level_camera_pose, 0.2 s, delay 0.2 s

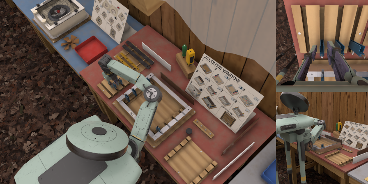R -346 1451 977, 0 100 0, 77 0 63, 30. Base. Camera 1520, -11 85 52, 99 12 0
R413863494500600500577500563030 B500500500

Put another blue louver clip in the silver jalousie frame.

R413863494500600500577500564000
